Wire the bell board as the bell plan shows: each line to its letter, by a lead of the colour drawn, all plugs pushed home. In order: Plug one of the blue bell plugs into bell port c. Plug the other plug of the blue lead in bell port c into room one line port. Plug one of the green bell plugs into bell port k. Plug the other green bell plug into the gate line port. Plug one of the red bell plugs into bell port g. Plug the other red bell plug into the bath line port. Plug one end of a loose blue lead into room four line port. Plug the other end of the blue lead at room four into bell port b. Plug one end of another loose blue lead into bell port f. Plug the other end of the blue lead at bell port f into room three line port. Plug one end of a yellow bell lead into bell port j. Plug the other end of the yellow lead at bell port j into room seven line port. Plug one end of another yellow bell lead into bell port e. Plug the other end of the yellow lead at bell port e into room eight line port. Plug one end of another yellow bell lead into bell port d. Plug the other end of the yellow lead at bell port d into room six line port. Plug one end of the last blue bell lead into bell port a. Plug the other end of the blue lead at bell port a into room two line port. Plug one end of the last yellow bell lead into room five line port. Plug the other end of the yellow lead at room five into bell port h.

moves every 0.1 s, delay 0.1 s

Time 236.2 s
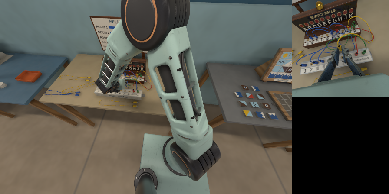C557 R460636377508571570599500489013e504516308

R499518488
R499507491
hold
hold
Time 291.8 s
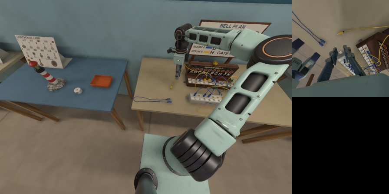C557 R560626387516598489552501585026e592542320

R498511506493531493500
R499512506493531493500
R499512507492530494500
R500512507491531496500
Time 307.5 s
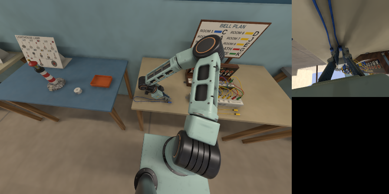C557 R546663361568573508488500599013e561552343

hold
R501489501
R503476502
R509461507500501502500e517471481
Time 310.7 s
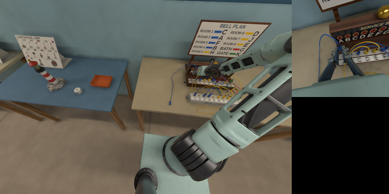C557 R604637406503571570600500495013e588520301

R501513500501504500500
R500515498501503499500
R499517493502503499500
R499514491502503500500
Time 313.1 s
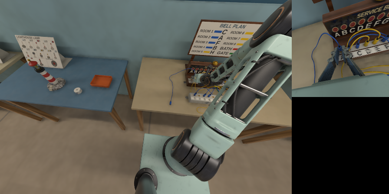C557 R604646402510567573599500487013e577522313

R500504501
R500504501
R500504502
R500504501
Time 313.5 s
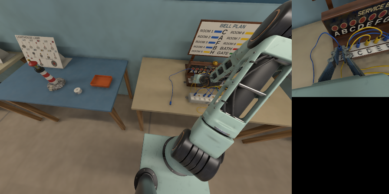C557 R604648402510567573599500487013e578523314

R500504499
hold
hold
hold
R500506499
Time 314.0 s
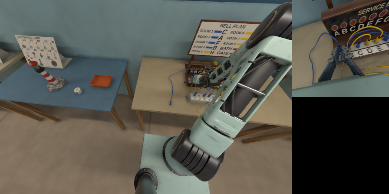C557 R604648402510567574599500487013e578524315

R500509499
R500512498
R500512498
R500512498
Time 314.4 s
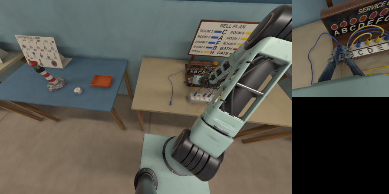C556 R604650402510566574599500487013e578525316

hold
R500505499
R500503499
hold
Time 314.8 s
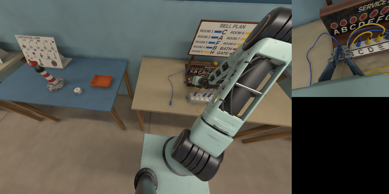C556 R604651402510566574599500487013e578526317

hold
R500502499499500500510
hold
R500502499
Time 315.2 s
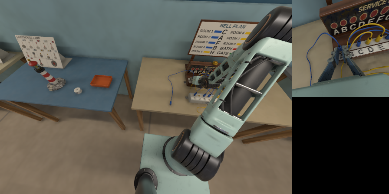C557 R603651402510567574599499487014e578525317

hold
R500497496
R499490488
R498480480
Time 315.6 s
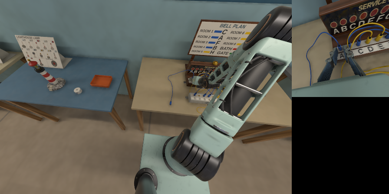C557 R603651401510567573599499487023e578525316

R497473475
R495464473497501501500
R492455475492503502500
R491460480489505502500e485468452
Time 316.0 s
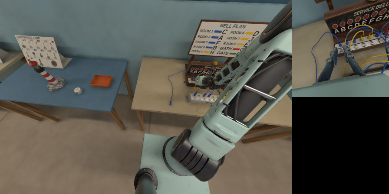C557 R602640391510568572599500486023e574514305

R492480487488505502500e501485466
R493494493488504502500
R492496495489504502500
R492493495490505502500
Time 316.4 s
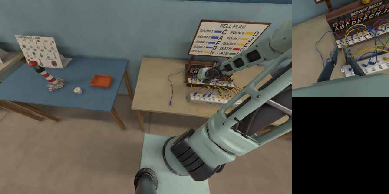C557 R598629384513580559598500479023e572506289

R489495493488505503500e527510486
R477500486480504506500e526514497
R466503478472504509500
R457506474468503510500
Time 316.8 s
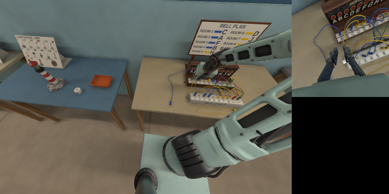C557 R592627380512591539596499472023e583509284

R454509472468502510500
R455511471468502511500
R455511470468502511500
R456513472468502511500
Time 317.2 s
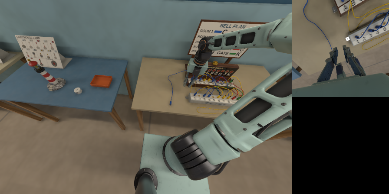C556 R574630368498600493595500468023e588518297

R457517473469502511500
R466524479472501510500
R476529485476501509500e507556541
R487529492483501506500e507550529
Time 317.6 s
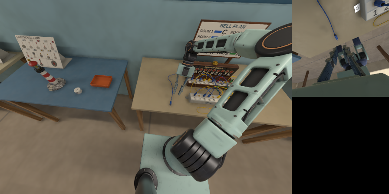C557 R556637357482585450594500465023e590536318

R495525496489501504500
R498513499
hold
hold
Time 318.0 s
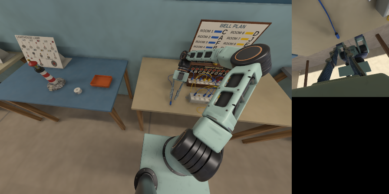C557 R552647354476573436593500464023e591552327

hold
hold
hold
hold
R500508500
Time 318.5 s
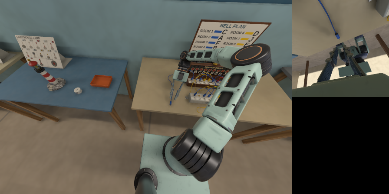C557 R552647355476573436593500464023e591552327

R499516500
R499522499499501501500
R499524499
R500521499
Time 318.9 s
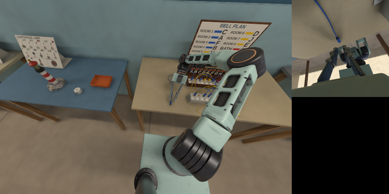C557 R552654354475572436593500463023e592556328

R500516500
R500514500
R500512500
R499507500
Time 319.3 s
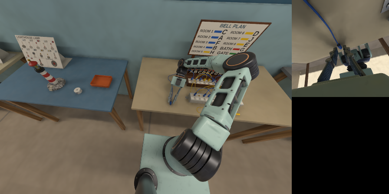C557 R552662354475572436593500463023e592561330

R500503500
hold
R500500500
R500499500500500500477
hold
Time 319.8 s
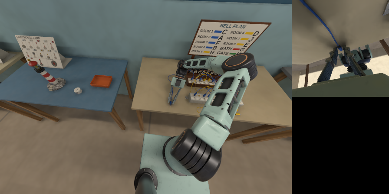C557 R552663354475572436593500463023e592562331

R500500500
hold
hold
hold
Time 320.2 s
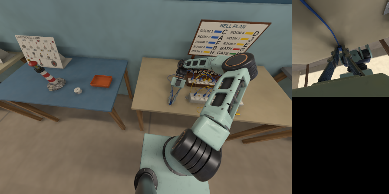C557 R552663354475572436593500463013e592562331

hold
hold
R500490500
R502478501501500500500
R510463502503500499500
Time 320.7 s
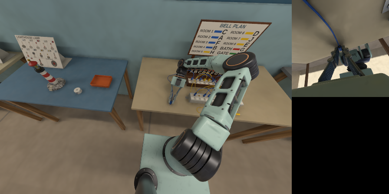C557 R552660354475573436593500463013e592561330

R518453503506499498500
R525449504509499496500
R530449505511499495500
R535456507517498493500
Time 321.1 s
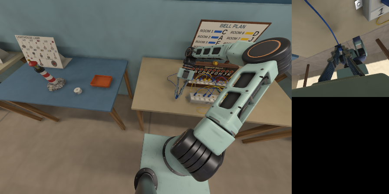C557 R561640356479581445593500464013e593545321

R539466509524497491500
R537479510528496491500e499455444
R535490511530496490500e496461443
R534496511530497490500
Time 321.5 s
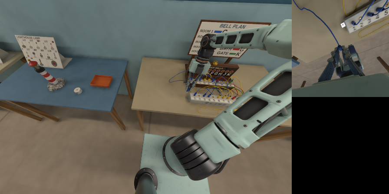C556 R577627360493597478595500469013e593524300

R534497510531497491500
R534497509531496492500
R534497507532496492500
R534498505532496492500
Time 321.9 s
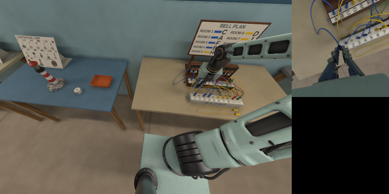C557 R592626364507597524597500474013e588511277

R533499498531495493500
R528504482527493495500
R520510468523492497500e492496492
R511524473515494498500e512507506
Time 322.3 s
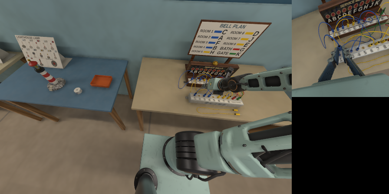C557 R605627359511577563599500483013e580505264

R504536489507497499500
R504537503
R502527511
R501518516
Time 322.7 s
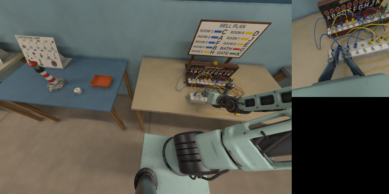C557 R607641355509570571599500488013e590511269

R502512516
R501506510
R500501503
hold
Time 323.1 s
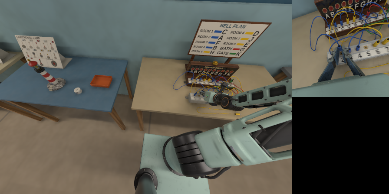C557 R608645361509570571599500487013e594515277

hold
hold
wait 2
R499503495502500500500
R498505491503499500500
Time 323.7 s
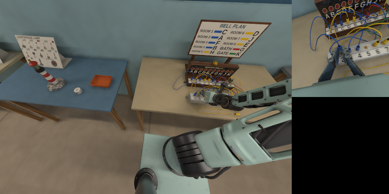C557 R608645360509570571599500487013e594515277

R498505493503500500500
R499504498501500500500
R499504501
R500504501
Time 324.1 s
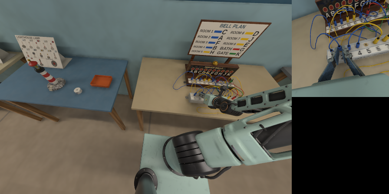C557 R607647358509568573599500488013e597517276

R500504501
R500504501e504504500
R501504500e505504500
R501504499e504503501
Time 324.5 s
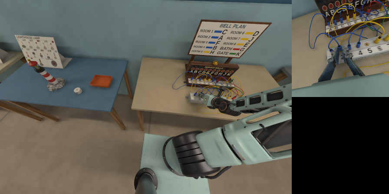C557 R607649358509568573599500488013e598519277

Re502502501
hold
hold
R500505499
R500508499
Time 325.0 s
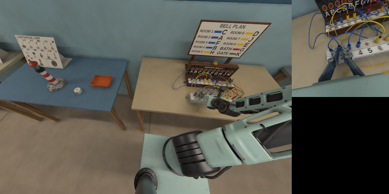C557 R608649358509567573599500488013e599520277

R500511499
R500511499
R500511499
R500507499
